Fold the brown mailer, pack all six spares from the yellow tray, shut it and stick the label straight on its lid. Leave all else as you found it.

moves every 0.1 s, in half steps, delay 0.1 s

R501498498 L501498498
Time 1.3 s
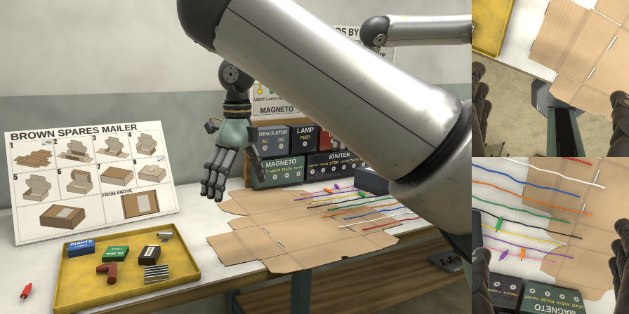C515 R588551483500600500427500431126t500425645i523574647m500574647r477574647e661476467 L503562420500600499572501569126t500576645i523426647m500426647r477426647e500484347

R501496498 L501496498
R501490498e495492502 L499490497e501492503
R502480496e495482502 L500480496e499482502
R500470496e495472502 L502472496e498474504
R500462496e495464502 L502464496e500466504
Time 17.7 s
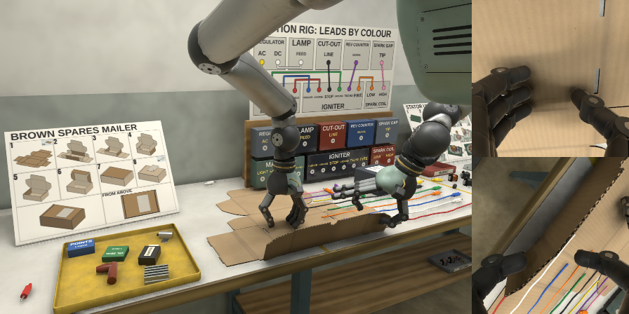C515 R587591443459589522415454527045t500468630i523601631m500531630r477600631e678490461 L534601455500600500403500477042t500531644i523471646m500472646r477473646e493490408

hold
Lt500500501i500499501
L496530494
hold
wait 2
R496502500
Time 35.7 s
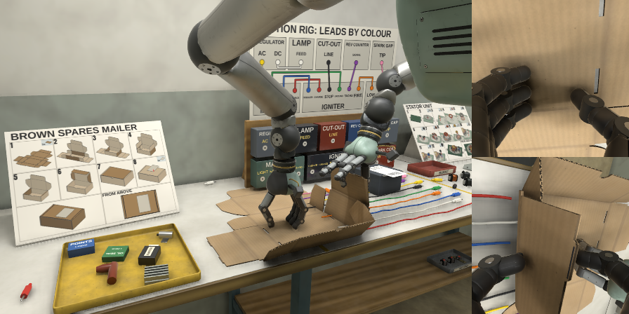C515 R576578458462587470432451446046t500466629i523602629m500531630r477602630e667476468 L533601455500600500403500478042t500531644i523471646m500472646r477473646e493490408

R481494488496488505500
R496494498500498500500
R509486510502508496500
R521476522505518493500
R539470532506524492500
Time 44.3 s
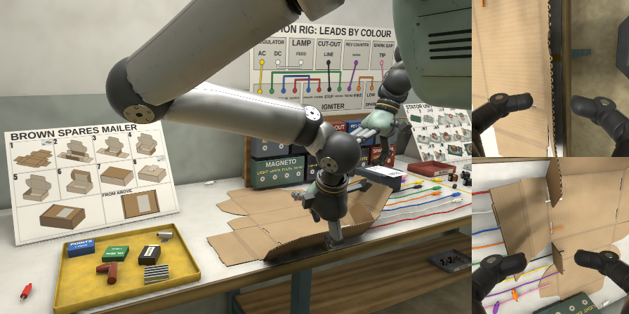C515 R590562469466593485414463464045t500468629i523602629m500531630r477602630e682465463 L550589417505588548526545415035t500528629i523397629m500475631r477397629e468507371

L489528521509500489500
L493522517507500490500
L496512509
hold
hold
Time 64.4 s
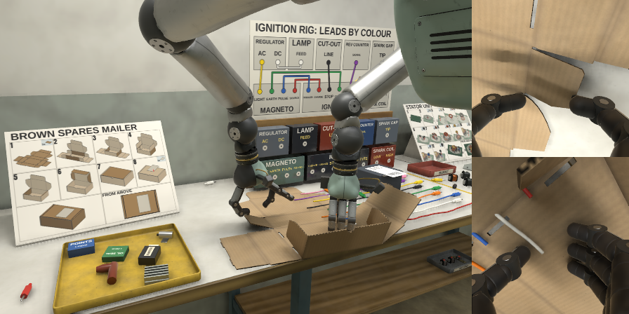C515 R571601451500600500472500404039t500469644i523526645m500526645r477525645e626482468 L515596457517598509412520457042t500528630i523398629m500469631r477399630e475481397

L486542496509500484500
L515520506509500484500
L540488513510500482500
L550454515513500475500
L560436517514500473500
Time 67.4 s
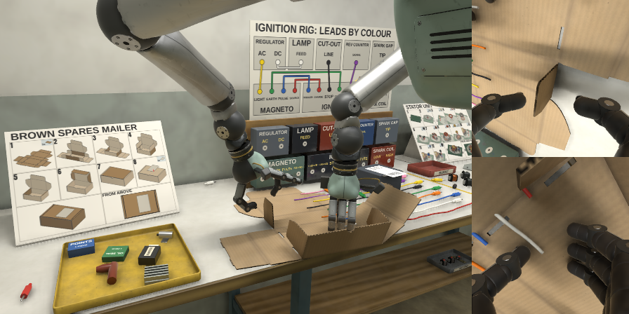C515 R570601451500600501472500404039t500469644i523526645m500526645r477525645e626482468 L520586450537591516415540465046t500532629i523398629m500469631r477399630e464481383

L449522426492510523500
L448528428492508523500
L450536429490504524500
L451540431490502524500
L456542440493500521500
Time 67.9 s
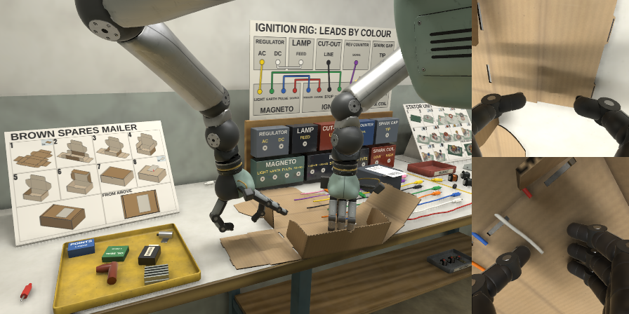C515 R570601451500600501472500404039t500469644i523526645m500526645r477525645e626482468 L505594430518598506407519469046t500532629i523398629m500469631r477399630e460478376

L473542462496500514500e502510501
L489540485
L498534499
L500528500
L501516503
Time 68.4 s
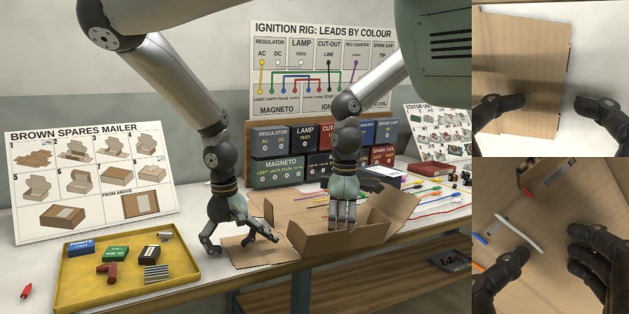C515 R570601451500600501472500404039t500469644i523526645m500526645r477525645e626482468 L500604422510599504406510469046t500532629i523398629m500469631r477399630e460481376

L502506501
Lt500501501
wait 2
L502500501
L504498502
L511498505t500501501
L517500505t500501501
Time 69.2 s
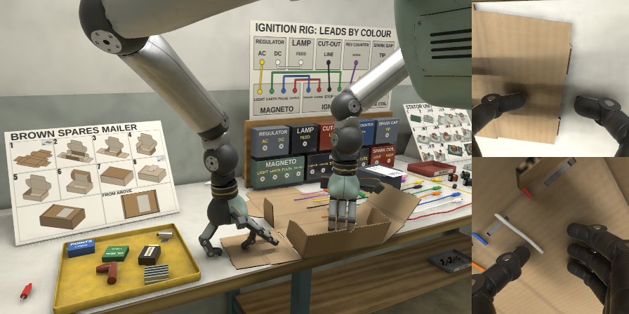C515 R570601451500600501472500404039t500469644i523526645m500526645r477525645e626482468 L500605423509599504405510469046t500532629i523398629m500469631r477399630e460483376

L519500506
L519500506
L516500504
L510500502
L508496501
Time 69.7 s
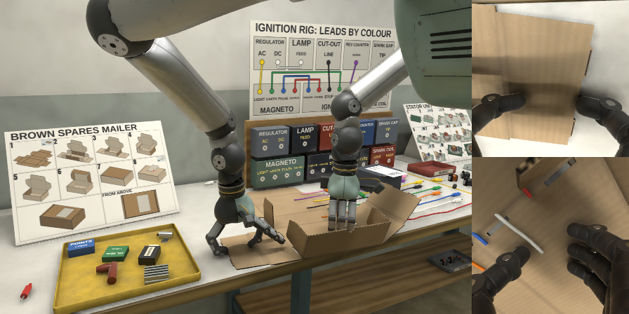C515 R570601451500600501472500404039t500469644i523526645m500526645r477525645e626482468 L504605424509599504405510469048t500534630i523398629m500469631r477399630e462483379

L508490501
L507482503t500497499
L507478503
L509476504t500495498
L513476505t500494498
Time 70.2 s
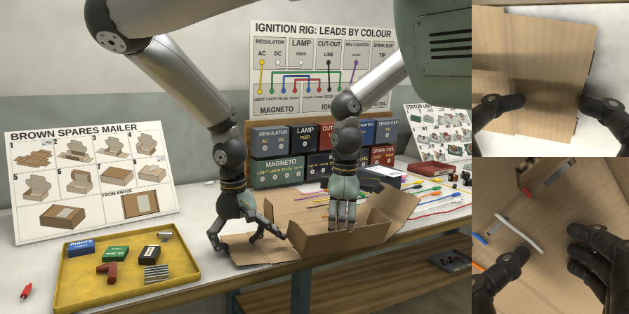C515 R570601451500600501472501404039t500469644i523526645m500526645r477525645e626482468 L505602424509599504405510469050t500536630i523398629m500469631r477399630e461482378

L516474504
L519474506t500492498
L523476508
L523478508t500491498
L525480508t500490498
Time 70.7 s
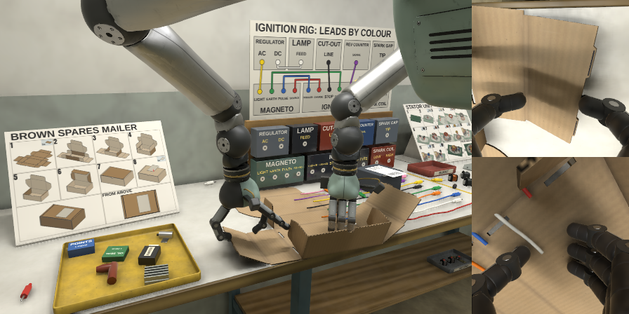C515 R570601451500600501472501404039t500469644i523526645m500526645r477525645e626482468 L507595425509600504405510469051t500537630i523398630m500469631r477399630e461479379

L527482509t500490498e508490517
Lt500489498
hold
Lt500489499
L512504503
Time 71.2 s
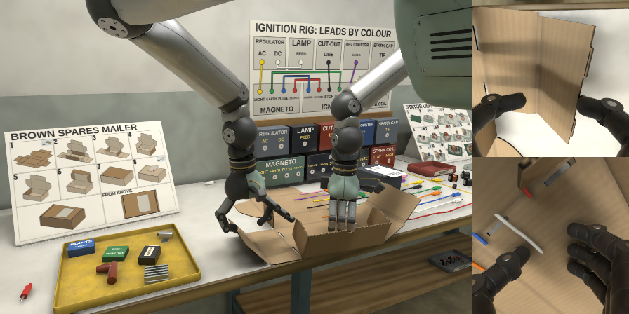C515 R570601451500600501472501404039t500469644i523526645m500526645r477525645e626482468 L509591426508600503405509469048t500534629i523398630m500469631r477399630e462476381

hold
L509504504500500496500
L494500499501500492500t500492501
L476502494504500486500t500493501
L465520490504500484500t500497501
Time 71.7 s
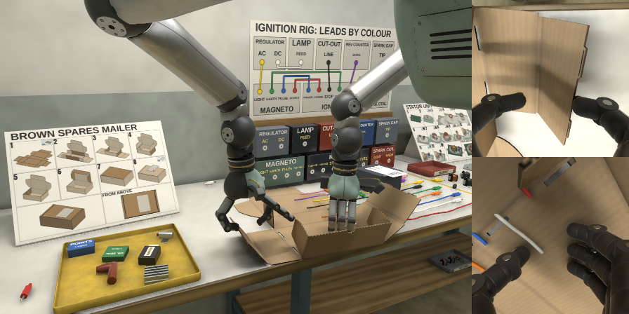C515 R570601451500600501472500404039t500469644i523526645m500526645r477525645e626482468 L509591426510599503406511469043t500529629i523398630m500469631r477398630e461476379

L463540489506500485500t500505500
L467554490507500483500t500507500
L477552492505500483500
L513522505507500479500
L549492517508500475500e499510491
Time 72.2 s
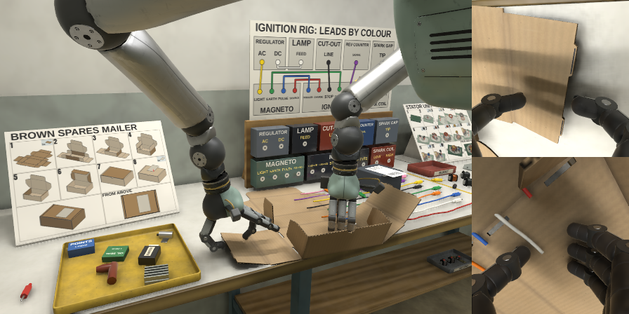C515 R570601451500600501472500404039t500469644i523526645m500526645r477525645e626482468 L501601423525596508408527470044t500531629i523398630m500469631r477398630e456482368

L565470521509500473500e498498495
L568456520508500475500
L562450518504504484500
L560444517503510493500t500500499
L564442514501518498500
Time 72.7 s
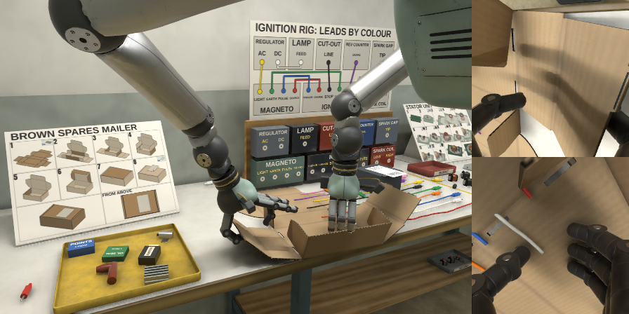C515 R570601451500600501472500404039t500469644i523526645m500526645r477525645e626482468 L516593428545588514416547473047t500533629i523398630m500469631r477398630e456482366

L565442510499524502500
L569452506497528501500
L572460505499530497500
L561474504501528494500e523490547
L547484503499524491500e519490536
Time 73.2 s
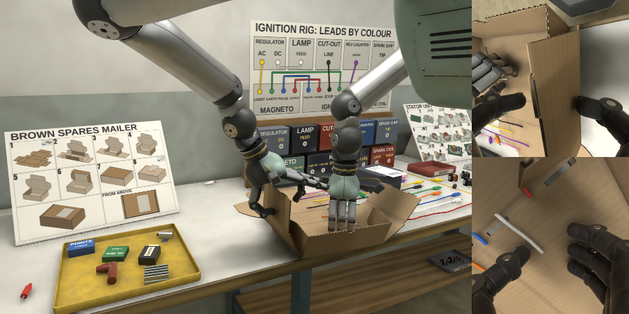C515 R570601451500600501471500404039t500469644i523526645m500526645r477525645e626482468 L534579430548588504412548493047t500534629i523398630m500469631r477398630e460477377

L525492502500514496500t500498500e512494523
L506496501e504502506
L489488500499494502500e493494491
L474478500499484506500
L452470499500476511500
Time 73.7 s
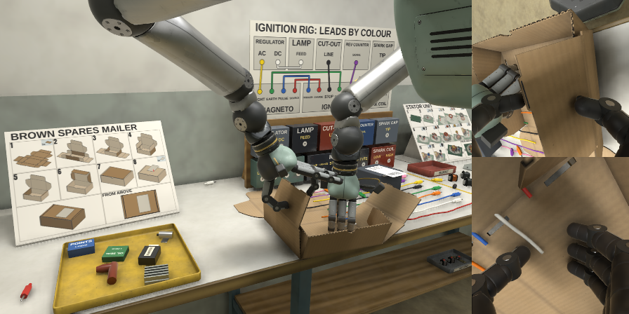C515 R570601451500600501471500404039t500469644i523526645m500526645r477525645e625482468 L539576430550586500414550501046t500533629i523398630m500469631r477398630e461475381

L434466498499472513500
R506526496 L427462493497472512500
L432460491498472510500
L449464493498476510500
L467470495497484507500t500501500
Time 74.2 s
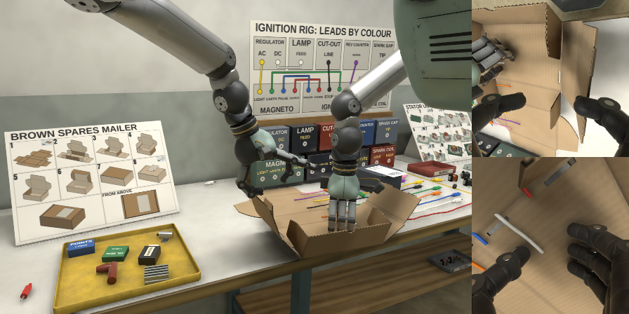C515 R570601451500600500471500404039t500469644i523526645m500526645r477525645e626482468 L522567429540591510411541478046t500532629i523398630m500469631r477398630e455469367

L487482501498492506500e499482497
R506528496
hold
hold
L502502520497500507500t500496500m500502500r500499499
